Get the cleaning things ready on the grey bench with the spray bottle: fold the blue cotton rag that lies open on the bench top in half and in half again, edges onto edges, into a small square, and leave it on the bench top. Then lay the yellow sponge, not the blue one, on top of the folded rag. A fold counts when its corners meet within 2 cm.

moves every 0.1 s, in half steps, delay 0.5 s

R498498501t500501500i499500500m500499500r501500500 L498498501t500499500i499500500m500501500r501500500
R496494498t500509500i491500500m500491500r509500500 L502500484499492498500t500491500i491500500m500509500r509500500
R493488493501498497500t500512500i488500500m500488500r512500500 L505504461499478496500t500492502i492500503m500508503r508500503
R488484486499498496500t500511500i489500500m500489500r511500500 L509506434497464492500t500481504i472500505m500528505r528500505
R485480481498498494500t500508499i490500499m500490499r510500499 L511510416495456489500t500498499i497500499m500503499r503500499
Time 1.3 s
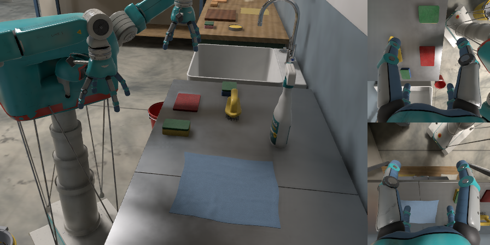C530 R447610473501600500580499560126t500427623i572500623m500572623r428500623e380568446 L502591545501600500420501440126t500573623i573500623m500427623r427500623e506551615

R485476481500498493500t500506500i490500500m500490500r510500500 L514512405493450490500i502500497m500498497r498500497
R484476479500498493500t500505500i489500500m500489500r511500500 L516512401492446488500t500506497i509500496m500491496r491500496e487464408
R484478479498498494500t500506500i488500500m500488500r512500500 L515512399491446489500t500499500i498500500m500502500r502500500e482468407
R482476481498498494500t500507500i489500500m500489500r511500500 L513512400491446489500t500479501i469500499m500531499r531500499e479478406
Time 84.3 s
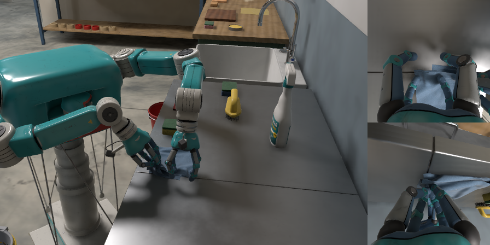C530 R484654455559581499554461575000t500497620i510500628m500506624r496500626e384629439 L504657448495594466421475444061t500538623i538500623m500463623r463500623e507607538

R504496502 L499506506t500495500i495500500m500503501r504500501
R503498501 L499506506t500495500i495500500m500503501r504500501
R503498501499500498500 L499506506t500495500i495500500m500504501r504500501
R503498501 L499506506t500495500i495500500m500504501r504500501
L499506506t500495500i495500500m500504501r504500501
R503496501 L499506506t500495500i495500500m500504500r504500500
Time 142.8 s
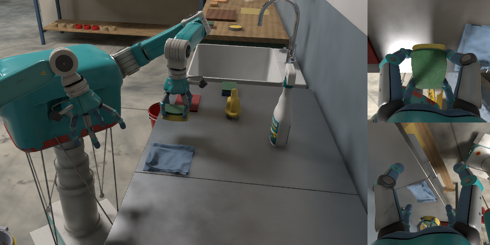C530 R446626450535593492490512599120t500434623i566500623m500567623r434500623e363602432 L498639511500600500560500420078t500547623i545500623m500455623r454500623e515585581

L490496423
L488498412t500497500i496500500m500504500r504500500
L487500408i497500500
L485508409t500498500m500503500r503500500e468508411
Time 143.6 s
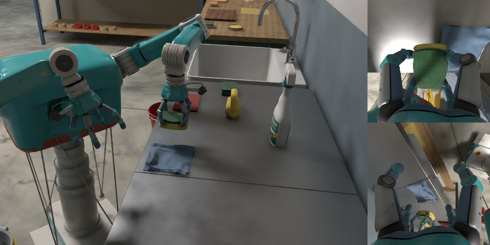C530 R446626450535593492490512599120t500434623i566500623m500567623r434500623e363602432 L496639495500600500560500420076t500546623i544500623m500456623r456500623e512585565

L486540478498500501500
L486534490t500497500i495500500
L488528496m500504500r504500500
L491518501t500498500i496500500
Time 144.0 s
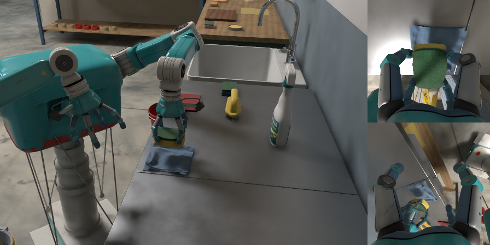C530 R446625450535593492490512599120t500434623i566500623m500567623r434500623e363602432 L494643476500600500560500420078t500546623i545500624m500455623r455500624e505588546

Li497500500m500503500r503500500
Lt500498500
Lm500503500r503500500
L498498501
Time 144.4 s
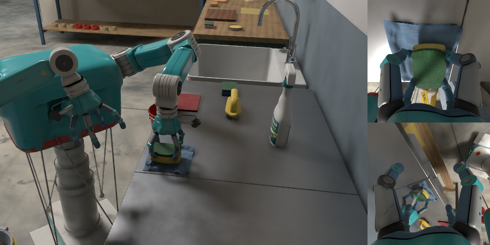C530 R446625450535593492490512599120t500434623i566500623m500567623r434500623e363602432 L491653469500600500560500420075t500545623i544500623m500456623r456500623e503593540

Lt500499500i499500500m500501500r501500500
Lt500507501i507500501m500493501r493500501
Lt500515500i516500500m500485500r484500500
Lt500516500i517500500m500483500r483500500
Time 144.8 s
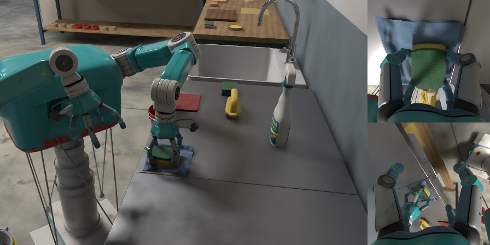C530 R446626450535593492490512599120t500434623i566500623m500567623r434500623e363602432 L490655469500600500560500420077t500546623i545500624m500455623r455500623e503594540

Lt500513499i514500499m500485499r485500499
Lt500506499i507500499m500492499r493500499
Lt500502500m500497499
hold
Lm500501500
hold
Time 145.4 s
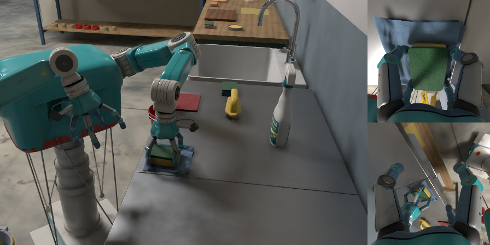C530 R446626450535593492490512599120t500434623i566500623m500567623r434500623e363602432 L490655469500600500560500420102t500558624i557500624m500443624r442500624e503594540

hold
L498494501
hold
L498494501
L499484503
L499468503
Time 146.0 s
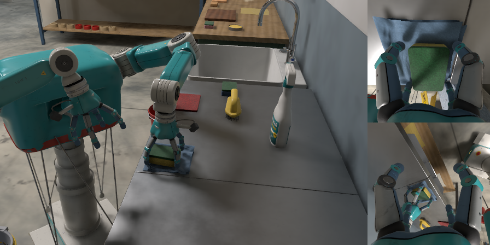C530 R446626450535593492490512599120t500434623i566500623m500567623r434500623e363602432 L490655469500600500560500420116t500565623i564500623m500436623r436500623e503594540

L498446501
L500426500
L500412507
L498406518
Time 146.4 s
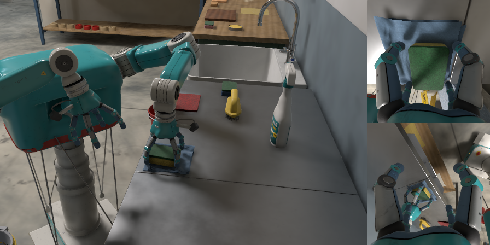C530 R446626450535593492490512599120t500434623i566500623m500567623r434500623e363602432 L490655469500600500560500420115t500565623i564500623m500436623r436500623e503594540

L495410537
L494424559
L493438572e513460563
L492452575
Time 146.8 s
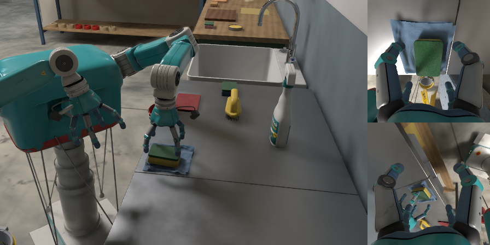C530 R446626450535593492490512599120t500434623i566500623m500567623r434500623e363602432 L490642469500600500560500420115t500565623i564500623m500436623r436500623e501590540

L492464568
L495474558
L496482541
hold
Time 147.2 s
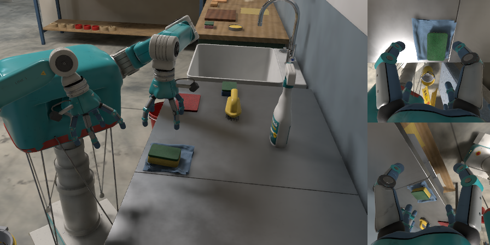C530 R446626450535593492490512599120t500434623i566500623m500567623r434500623e363602432 L489625478500600499560499420115t500565623i564500623m500436623r436500623e501582547

L498496504
hold
hold
hold
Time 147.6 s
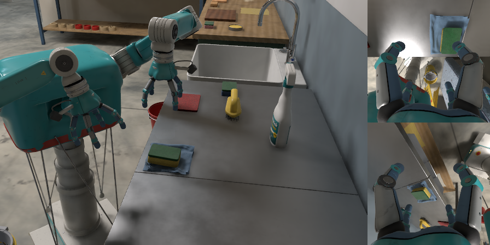C530 R446626450535593492490512599120t500434623i566500623m500567623r434500623e363602432 L488618492500600499560499420115t500565623i564500623m500436623r436500623e504576560

hold
hold
hold
hold
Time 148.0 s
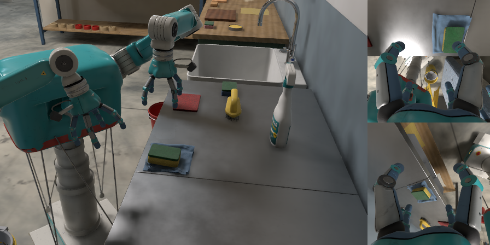C530 R446626450535593492490512599120t500434623i566500623m500567623r434500623e363602432 L488618493500600500560500420115t500565623i564500623m500436623r436500623e505576562

hold
hold
hold
hold
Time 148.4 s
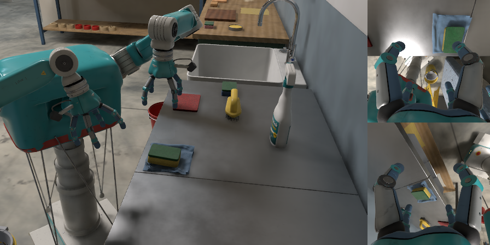C530 R446626450535593492490512599120t500434623i566500623m500567623r434500623e363602432 L488618493500600500560500420115t500565623i564500623m500436623r436500623e505576562

hold
hold
hold
hold
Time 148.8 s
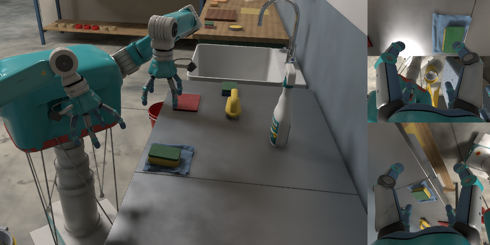C530 R446625450535593492490512599120t500434623i566500623m500567623r434500623e363602432 L488618493500600500560500420115t500565623i564500623m500436623r436500623e505576562

done
